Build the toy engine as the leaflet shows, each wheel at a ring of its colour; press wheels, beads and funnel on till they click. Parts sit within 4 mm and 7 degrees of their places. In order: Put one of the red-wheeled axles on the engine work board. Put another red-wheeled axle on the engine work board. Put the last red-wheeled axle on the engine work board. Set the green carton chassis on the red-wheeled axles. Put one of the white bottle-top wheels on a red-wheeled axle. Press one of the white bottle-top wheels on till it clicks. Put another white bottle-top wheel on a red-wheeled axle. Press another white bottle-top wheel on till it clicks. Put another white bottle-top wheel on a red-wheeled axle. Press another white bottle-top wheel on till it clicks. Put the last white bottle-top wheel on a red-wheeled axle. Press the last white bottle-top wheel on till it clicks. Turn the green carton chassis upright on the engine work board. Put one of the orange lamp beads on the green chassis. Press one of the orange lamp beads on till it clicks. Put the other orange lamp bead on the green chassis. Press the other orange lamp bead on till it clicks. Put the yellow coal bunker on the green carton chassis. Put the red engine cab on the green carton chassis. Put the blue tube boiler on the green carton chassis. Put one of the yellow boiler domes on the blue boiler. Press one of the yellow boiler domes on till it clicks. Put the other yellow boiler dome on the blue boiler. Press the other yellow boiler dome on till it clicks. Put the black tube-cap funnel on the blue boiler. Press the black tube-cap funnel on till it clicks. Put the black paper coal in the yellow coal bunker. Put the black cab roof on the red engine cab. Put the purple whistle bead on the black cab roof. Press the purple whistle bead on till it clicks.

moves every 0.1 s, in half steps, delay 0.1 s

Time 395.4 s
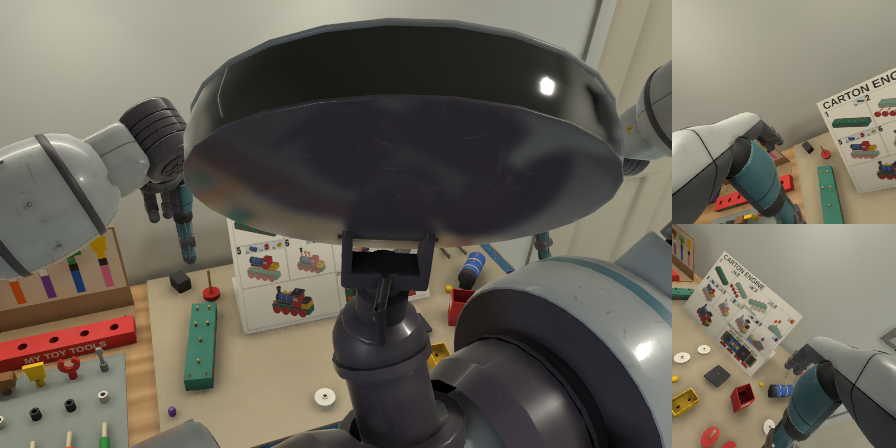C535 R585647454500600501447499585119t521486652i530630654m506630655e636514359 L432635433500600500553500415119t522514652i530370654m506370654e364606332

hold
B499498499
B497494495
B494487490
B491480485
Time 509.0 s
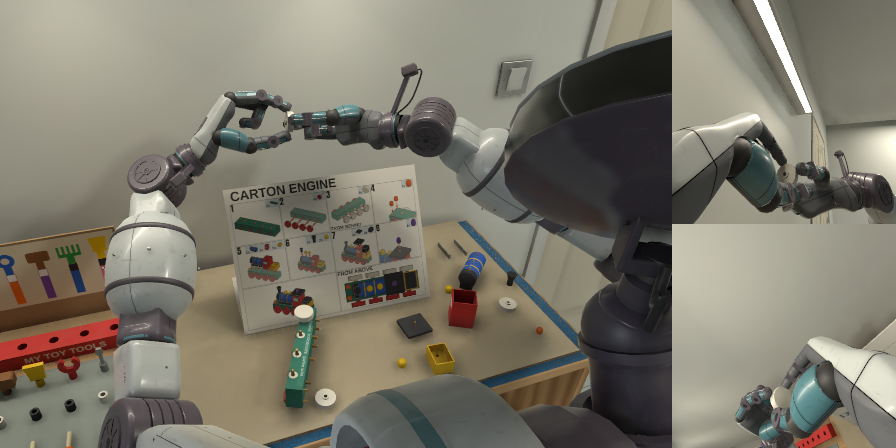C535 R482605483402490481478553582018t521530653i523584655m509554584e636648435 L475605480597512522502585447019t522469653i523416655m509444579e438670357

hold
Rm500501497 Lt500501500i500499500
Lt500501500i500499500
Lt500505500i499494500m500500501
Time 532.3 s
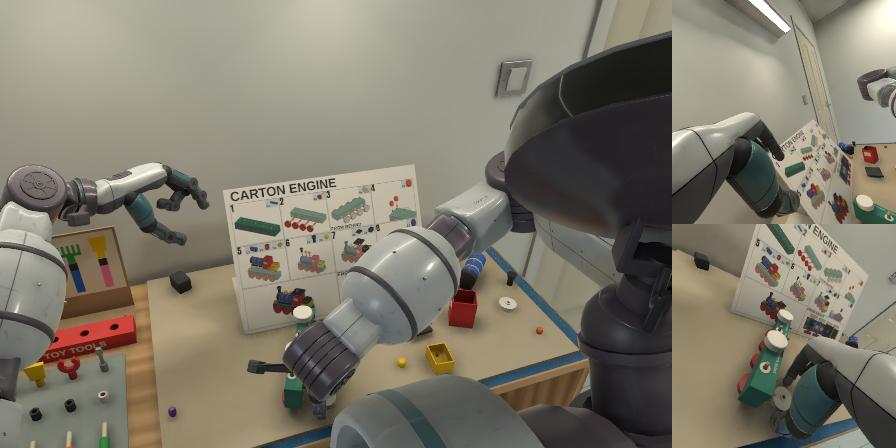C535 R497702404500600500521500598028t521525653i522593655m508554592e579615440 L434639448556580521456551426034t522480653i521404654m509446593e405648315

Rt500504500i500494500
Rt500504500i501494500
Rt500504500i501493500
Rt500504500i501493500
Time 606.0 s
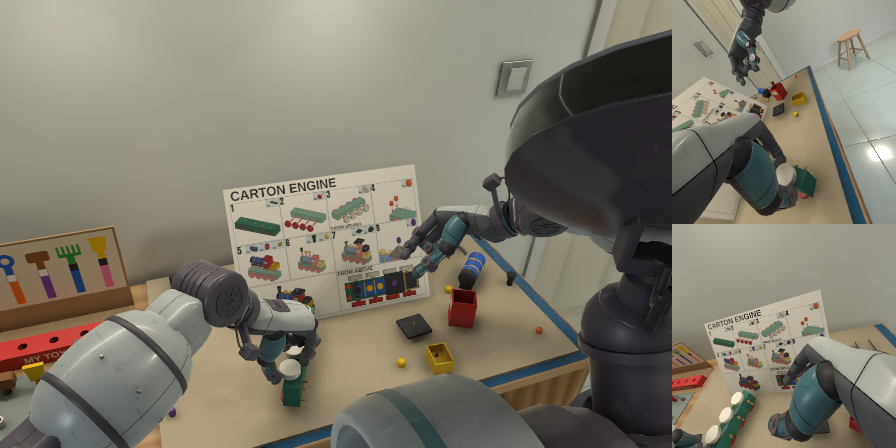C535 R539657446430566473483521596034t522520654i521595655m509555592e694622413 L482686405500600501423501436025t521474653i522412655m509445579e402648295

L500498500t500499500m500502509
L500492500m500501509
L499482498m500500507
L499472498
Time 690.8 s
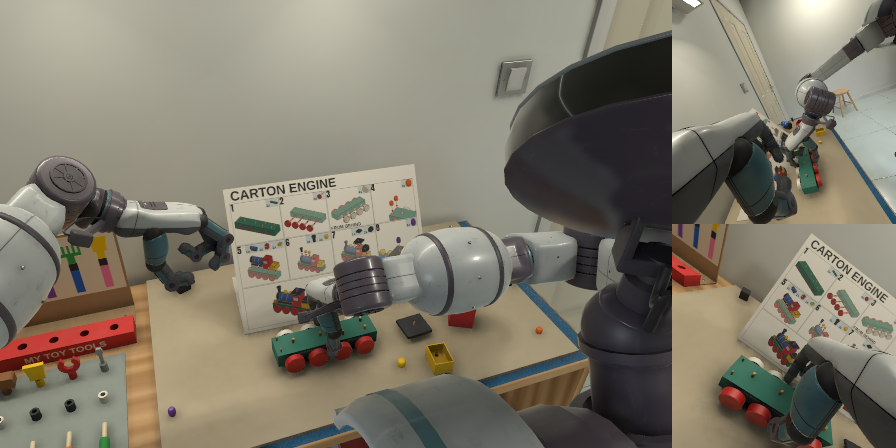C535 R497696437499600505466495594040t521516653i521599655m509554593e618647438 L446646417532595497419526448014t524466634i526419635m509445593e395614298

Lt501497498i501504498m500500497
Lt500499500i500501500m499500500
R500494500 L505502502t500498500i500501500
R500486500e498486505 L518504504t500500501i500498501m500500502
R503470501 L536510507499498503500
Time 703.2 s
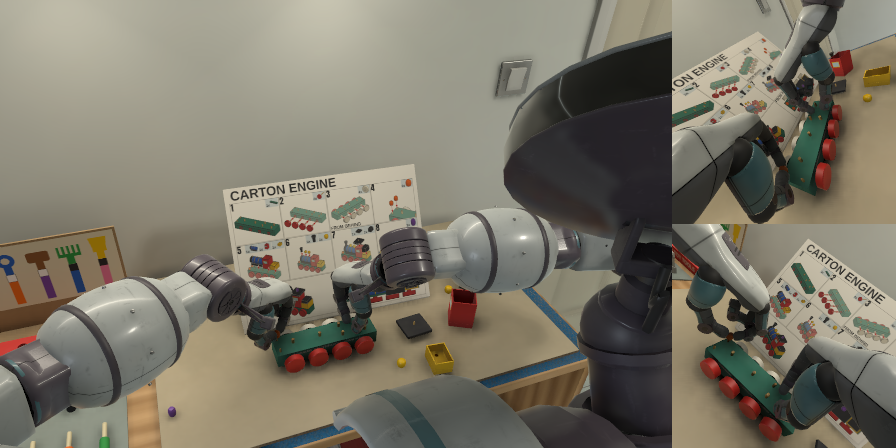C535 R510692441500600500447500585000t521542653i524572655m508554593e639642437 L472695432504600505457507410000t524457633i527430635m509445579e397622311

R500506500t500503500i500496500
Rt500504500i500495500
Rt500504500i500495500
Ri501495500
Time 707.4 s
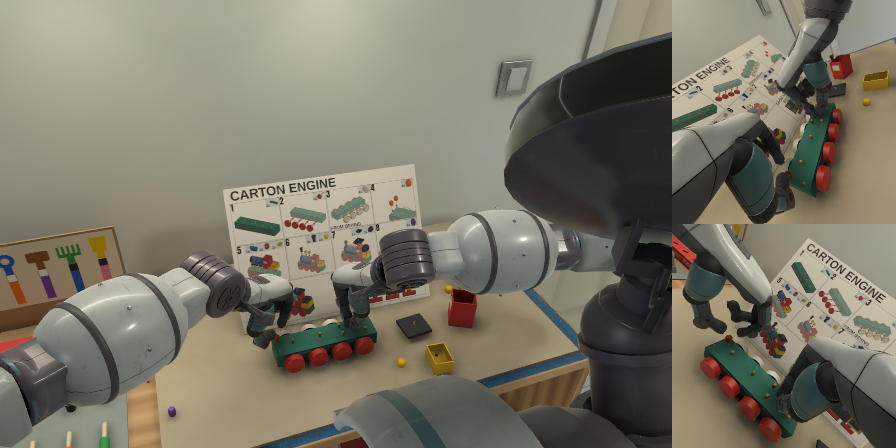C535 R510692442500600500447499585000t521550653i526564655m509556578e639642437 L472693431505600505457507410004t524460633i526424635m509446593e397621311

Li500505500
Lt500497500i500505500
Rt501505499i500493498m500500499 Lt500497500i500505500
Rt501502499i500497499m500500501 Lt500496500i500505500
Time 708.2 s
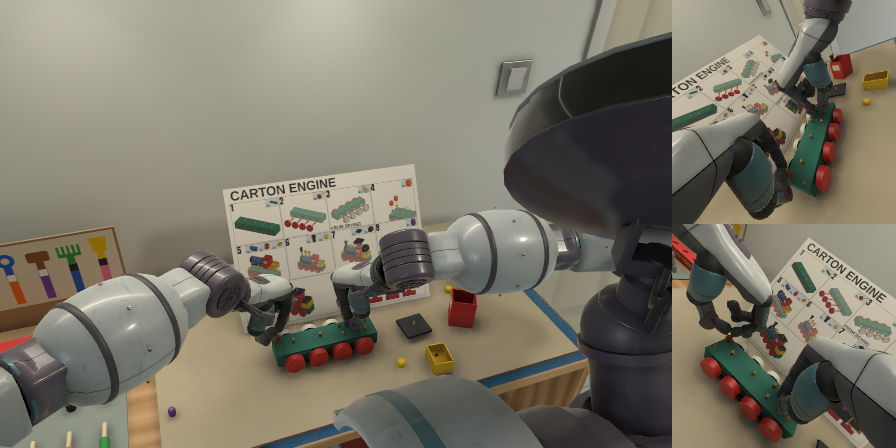C535 R510692442500600500447500585000t521548653i526563655m509555581e639642437 L472693431505600505457507410000t524453634i528434636m509446593e397621311

Rt501508498i500495498m500500499 L500518500t501498499i501503499m500500497
Rt501509498i500494498m500500497 L500516500m500501496
Ri500495498 L500518500t501496498i501504498
Rt502507498i501497499 L500524500500500500500t501491495i501509495m500500496
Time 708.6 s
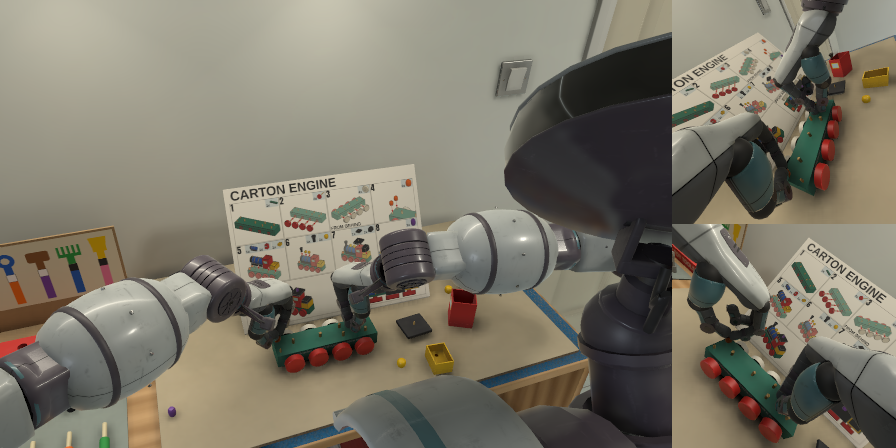C535 R510692441500600500447500585000t520547653i525562654m509555583e639642437 L472695431505600505457507410000t524452633i528435635m509446590e397622311

Rt501503499i501500500m500500501 L500526500t502486493i502513492m500500496
Rt501501499i500502500m500500504 L499526498m500500496
Rm500499506 L499526498m500500496
Rt501502499i500501500 Lm500500496
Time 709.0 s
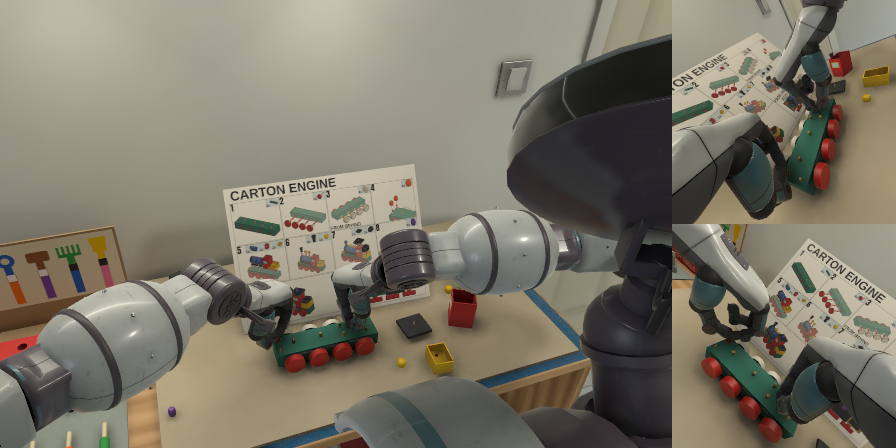C535 R510692441500600500447500585000t520547653i526562654m509555584e639642437 L472696431505600506457508410000t524450631i529437633m509446585e397623311

Rt501503499i501500500 L499514498m500500496e500498500
Rm500501500 L499502498i501512495e499494498
Ri500501500m500501499 L500492500m500499498e497488499
Rm500500498 L500484500m500499498e498494497
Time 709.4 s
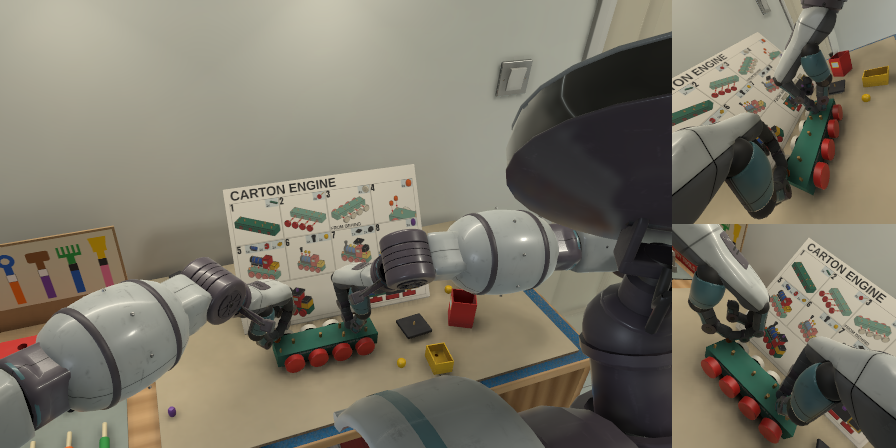C535 R510692441500600500447500585000t521546653i527562654m509554587e639642437 L472696431505600506457507410000t524450632i529437633m509446581e397622311

L500484500t503486493m500498498e499494498
Rt500503499m500500499 Lt502487493
Li501511494
Ri500502500 Lt502488494i501510494
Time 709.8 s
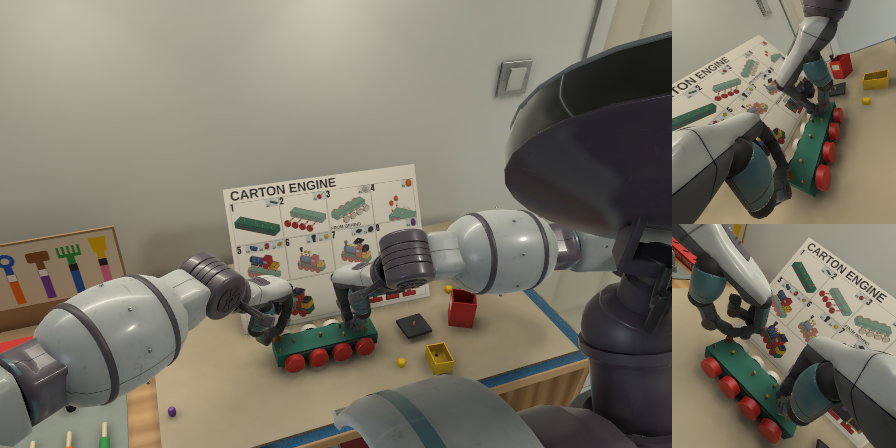C535 R510692441500600500447500585000t521546653i526562654m509554586e639642437 L472693431505600506457507410000t524450632i529437634m509444579e397621311

Lm500500501
Rt500503499 Lt502490495i501508495m500500499
Lt501494497i500504498m500499497
Lt501498498i499500499
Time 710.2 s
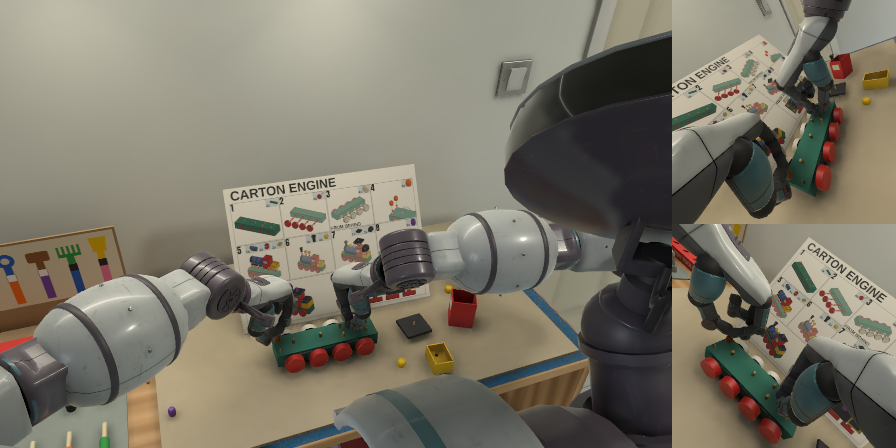C535 R510692441500600500447500585000t521546653i527562654m509555585e639642437 L472693431505600505457507410000t524450632i531437634m509444578e397621311

Rt500502499i500503500 Lt501501500i498497501m500500499
Lt500501499m500501504
Lt500501500i500499500m500502505
Lt500504500i499495500m500501507
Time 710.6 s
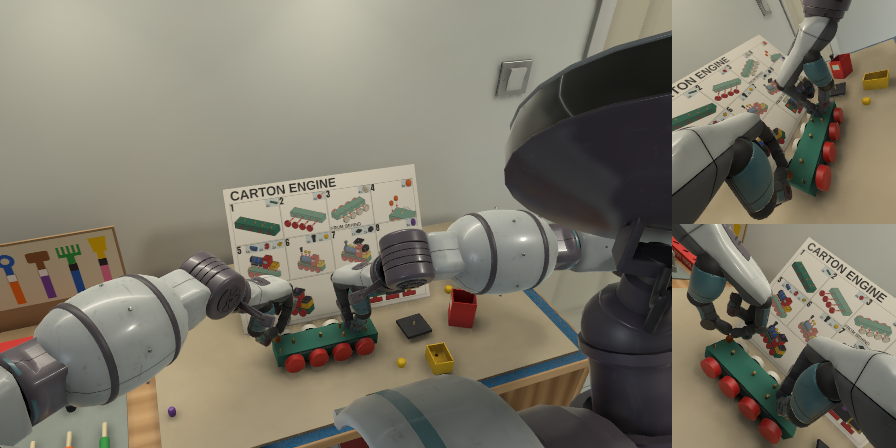C535 R510692441500600500447500585000t521546652i527562654m509555585e639642437 L472693431505600505457507410000t523452632i529434635m509445579e397621311

Lt500509501i498489501m500502509
Lt500511501i498486501m500500511
Lm500500509
Li499496500
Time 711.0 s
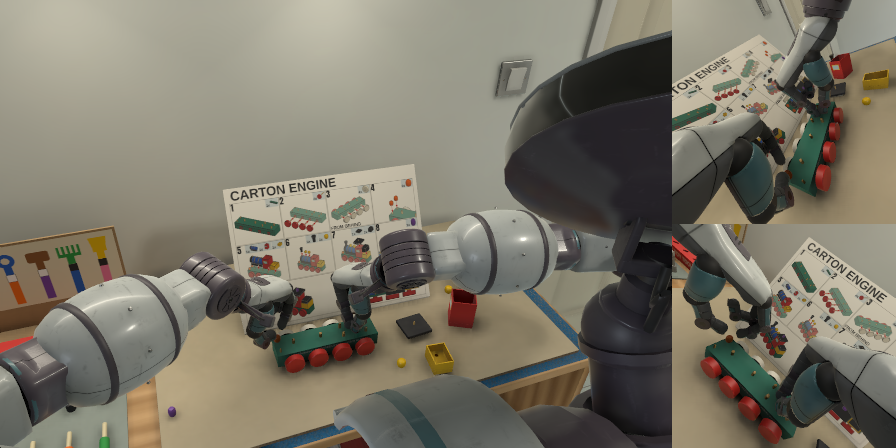C535 R510692441500600500447500585000t521546652i527562654m509555585e639642437 L472693431505600505457507410006t523461633i527422636m509446590e397621311

hold
Lt501500500
L500502500
L500510500t501499500i500501500
L502518499t500499500
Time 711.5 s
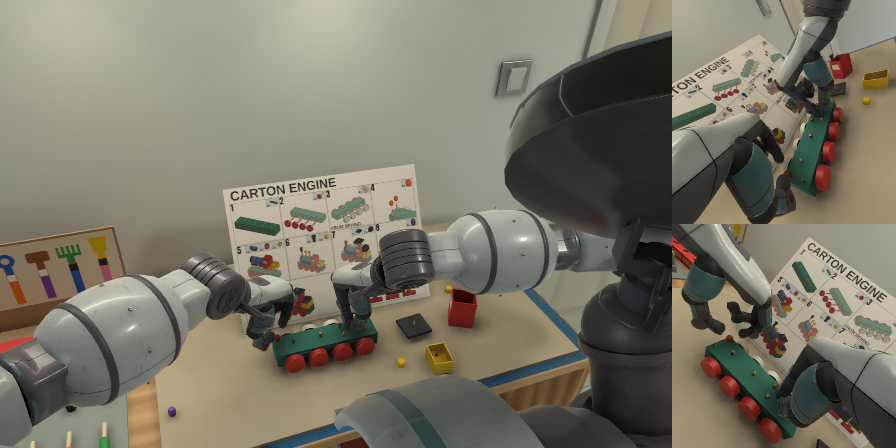C535 R510692441500600500447500585000t521546652i527562654m509555585e639642437 L472694431505600506457507410010t524463633i526420636m509446593e397621311

Rt500502499 L503522501
L501516502
L498508501
Rt500503499i500502500
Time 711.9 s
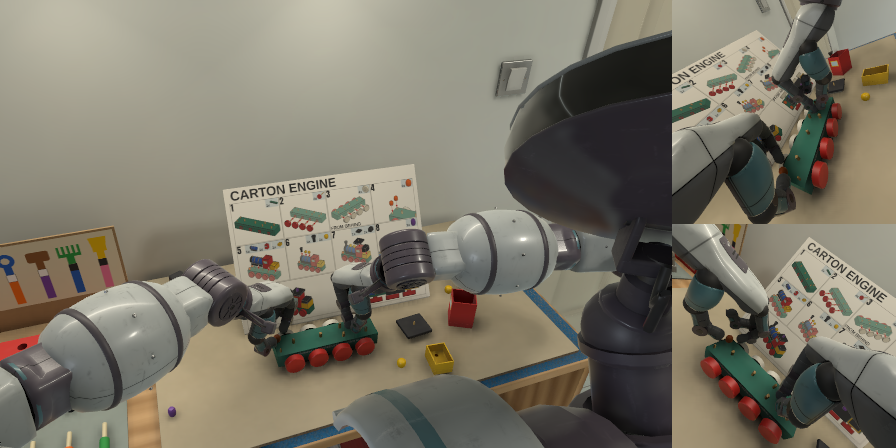C535 R510692441500600500447500585000t521545652i527562654m509555585e639642437 L472697431505600505457507410009t524462633i526421636m509446593e397622311

Rt501508499i500498499
Rt501510498i500496498m500500497
Rt501510498i500496498m500500496 Lt500499500i500503500
Rt501510497i500495498 Lt500496500i500506500
Rt502510497m500500497
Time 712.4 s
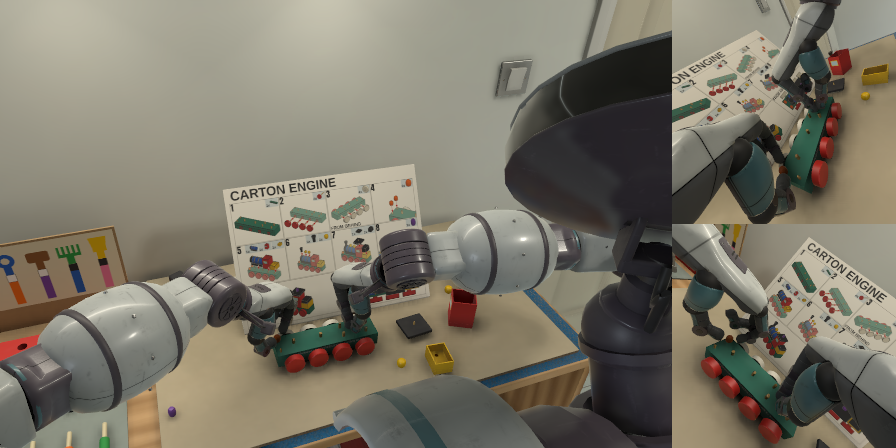C535 R510692441500600500447500585000t520546653i526561654m509555583e639642437 L472697431505600505457507410008t524462633i526422636m509446593e397622311

Rt502511497m500501497 Lt500496500i501506500
Lt500497500i501506500
Rt502510498i501496499m500501498 Lt500497500i501506500
Rt501504499i500502500 Lt500501500i500501499
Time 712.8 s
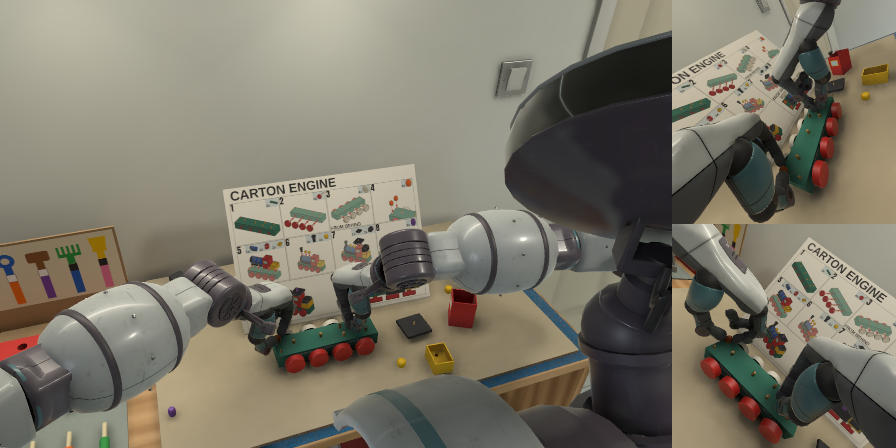C535 R510692441500600500447500585000t520547653i526560654m509555579e639642437 L472697431505600505457507410000t524458633i527429636m509446593e397622311

Rt501503499m500500502 L500502500t500499499i500502498m500500499
Rt501502499i500502500m500499505 Lt501497498i501504497m500500496
Rm500499506 Lt501495497i501505497
Lm500500496
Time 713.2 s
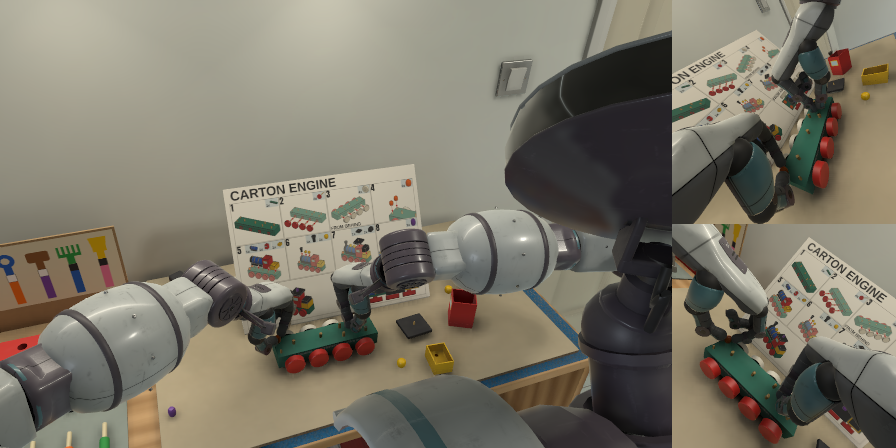C535 R510692441500600500447500585000t520547653i526562654m509555581e639642437 L472697431505600505457507410000t524458633i527430635m509446592e397622311

Lt500495498i501505498m500500496
Lm500500496
Rt501502499 Lm500500496
L500500500m500500496
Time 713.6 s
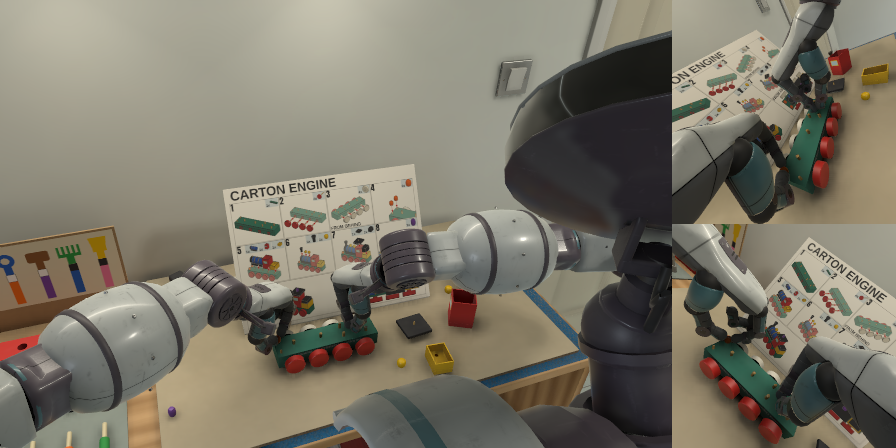C535 R510692441500600500447500585000t520546652i526562654m509555585e639642437 L472697431505600505457507410000t524457633i528431635m509445586e397622311

L500496500
Ri500503500 L500494500m500500496
hold
hold
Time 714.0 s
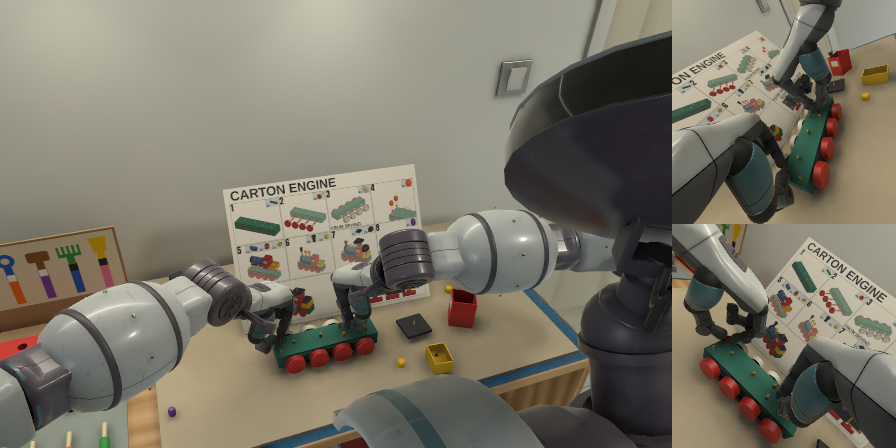C535 R510692441500600500447500585000t520546652i527562654m509555585e639642437 L472697431505600505457507410000t524457633i528431635m509445581e397622311

Lt501494498i501506498m500499498
Rt500502499
hold
L500500500t500496498i500503498
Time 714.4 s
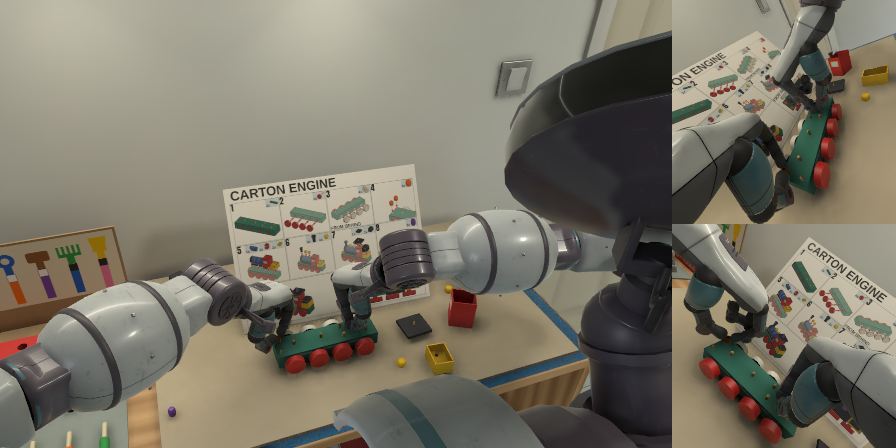C535 R510692441500600500447500585000t520546652i527562654m509555585e639642437 L472696431505600505457507410000t524457633i528432636m509444579e397622311

Rt501503499i500502500m500500501 Lt500499499i500501499m500500501
Rt501507499i500498499 Lt500501500i500499500
Rt502510498i501495498m500500498
Rm500500496 Lt500502500i500498500
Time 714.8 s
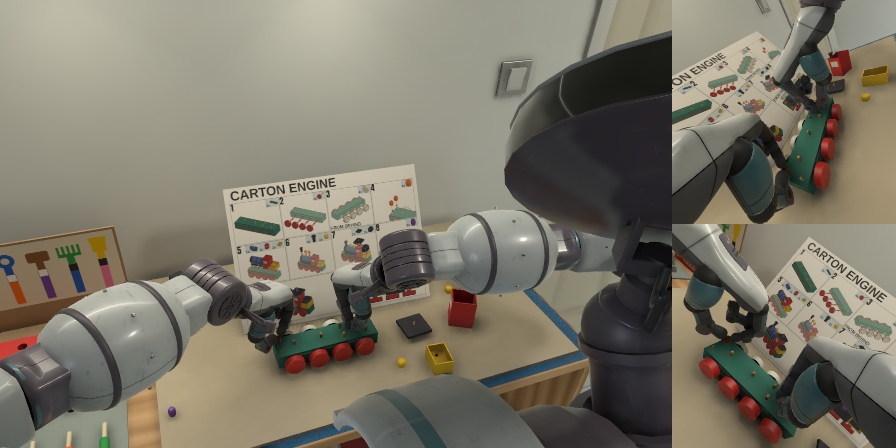C535 R510692441500600500447500585000t520546652i527561654m509555585e639642437 L472696431505600505457507410000t524457633i528431636m509444580e397622311

Rt502510498i500496498 Lt500502500i500498500
Rm500500496 Lt500504500i499494500m500501502
Rt502511497i500495498m500501497 Lt500507500i498491500m500501507
Rt502511497 Li498491499m500502509
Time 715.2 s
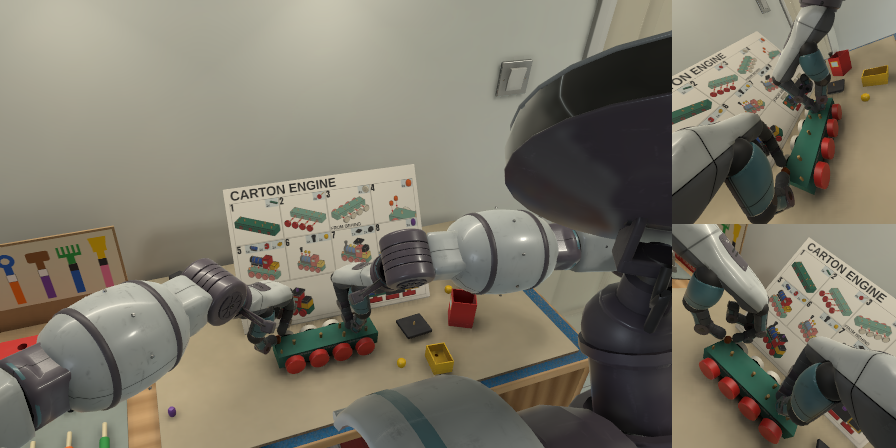C535 R510692441500600500447500585000t520547653i526560654m509555580e639642437 L472696431505600505457507410004t524460633i527427636m509445581e397622311

Rt502510497i500496498 Lt500503500m500501509
Rt502506499i499500500m500501498 Lm500500506
Rt502504499i500502500m500500502 Lt500499500m500499504
Rt501503499i500502500m500499504 L501498502
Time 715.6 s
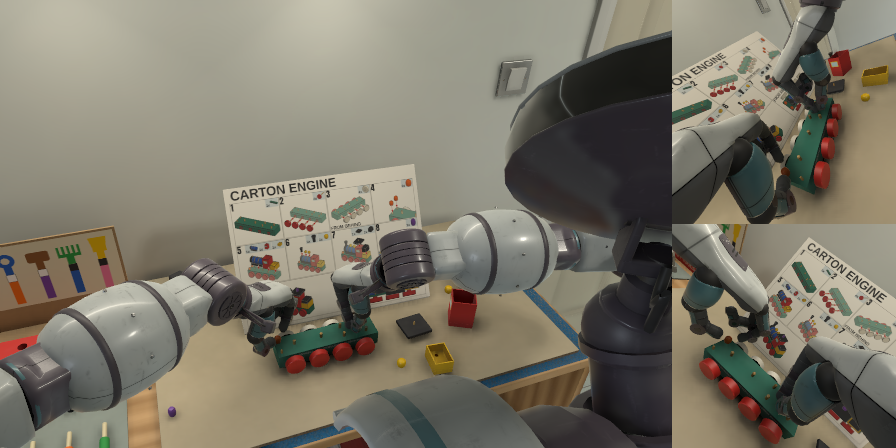C535 R510692441500600500447500585000t520547653i526561654m509556578e639642437 L472696431505600505457507410011t524465633i526420635m509446591e397622311

Ri500502500m500498506 L501490502
Ri500502500m500499505 L500476500
L500454500500502500500
L500434500500504500500
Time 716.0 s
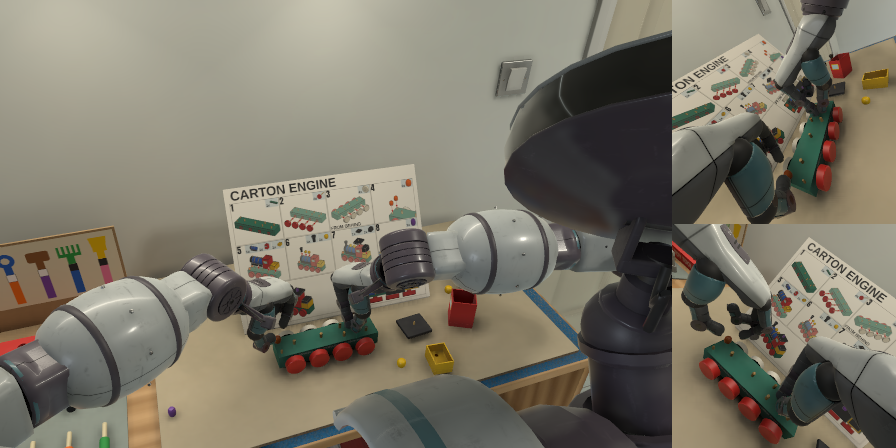C535 R510692441500600500447500585000t520546653i526562654m509554585e639642437 L472691431505600506456507410011t524464633i526419635m509446592e397620310

Rt501503499 L498412501500506500500e496464498
L500398500500508500500e496460498
Rt501502499 L501386502500510500500e497456502
L500384500498510501500
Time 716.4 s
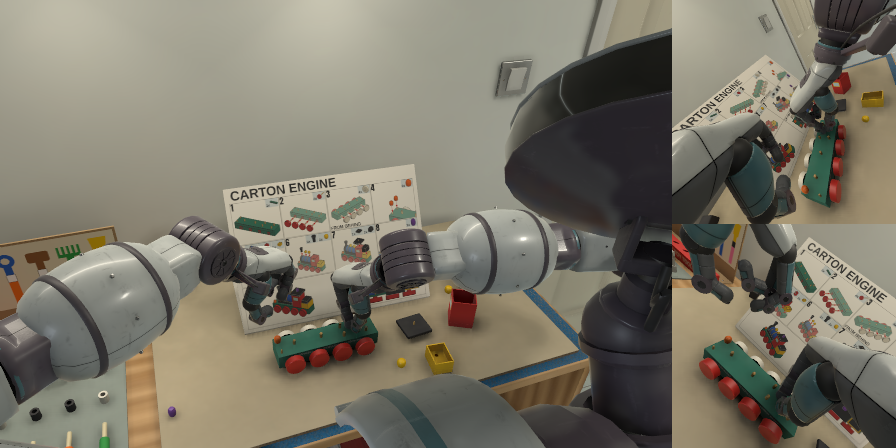C535 R510692441500600500447500585000t520546652i526561654m509555585e639642437 L472670431505600506452508413011t524464633i526419635m509446592e396613310

Ri500503500 L500384500498510501500
L499384503500510500500
L498388508500510500500e504466519
L495396519500510500500e505464525
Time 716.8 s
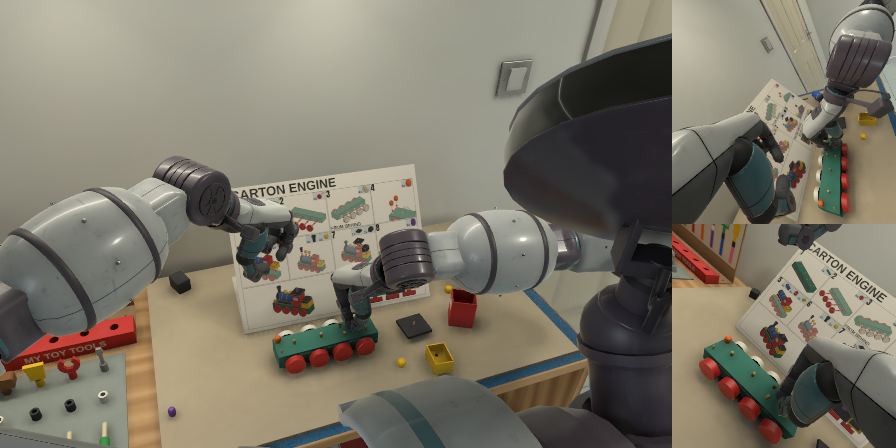C535 R510692441500600500447500585000t520546652i527561654m509555585e639642437 L472649431505600506446507416011t524464633i526419635m509446592e396607310

L490408540497508499500
L485424559497508499500
Rt501502499 L479440581500510500500
L475450594501510502500e523484581
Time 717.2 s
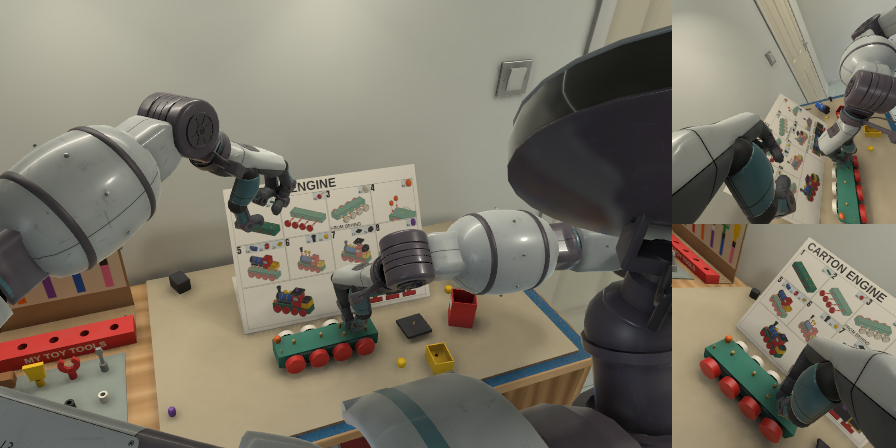C535 R510692441500600500447500585000t520546652i527561654m509555585e639641437 L469629443505600505440507420011t524464633i526419635m509446592e399601323

Ri501504500 L473460603500508500500e529484587
Rt501503499i500503500 L472468605501508502500e533486587
Rt501507499i500498499 L472482605501508502500e538492587
Rt502510498i500496498m500500497 L472500605501510502500e542498586
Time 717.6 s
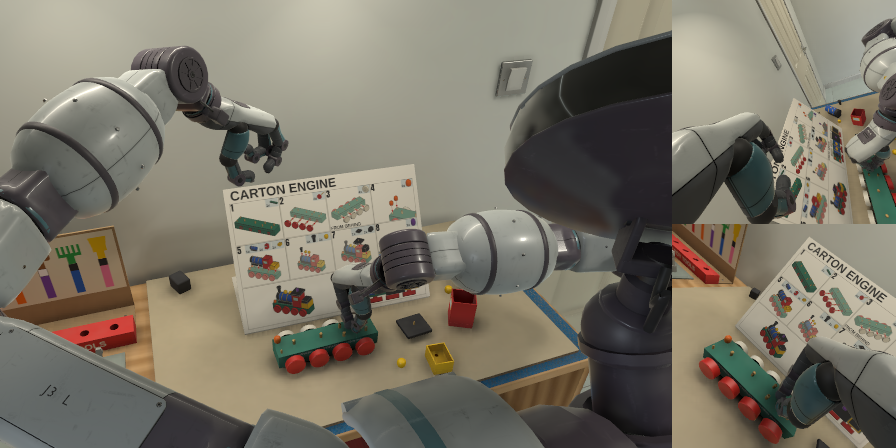C535 R510692441500600500447500585000t520546652i527561654m509555585e639642437 L464622465506600504435507425011t524464633i526419635m509446592e406598342

Rt502510498i500496498m500500496 L472520605501510502500e547508586
Rt502510498 L471538606501508502500e551514586
Ri500496498m500500497 L471550604503508501500e554518582
Rt502511497m500501497 L474558595504508502500
